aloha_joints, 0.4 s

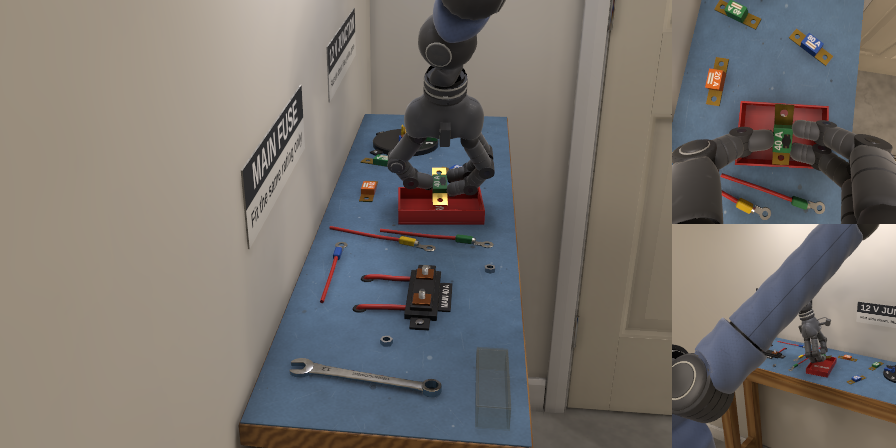R joints 134 24 -137 115 -72 19 -21, 700 -257 45, 4 -34 -94, -99 -12 0, 18, tips 0 -22 158, 15 18 160, -15 18 160. Torso joints 516. Camera 617 902 550, 19 -88 -44, -98 -19 -3
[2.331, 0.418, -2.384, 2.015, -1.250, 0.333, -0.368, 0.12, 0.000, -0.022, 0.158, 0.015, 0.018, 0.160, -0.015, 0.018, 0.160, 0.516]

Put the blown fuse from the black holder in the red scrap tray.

[2.301, 0.456, -2.379, 2.019, -1.214, 0.311, -0.369, 0.02, 0.000, -0.019, 0.157, 0.015, 0.015, 0.158, -0.015, 0.014, 0.159, 0.516]
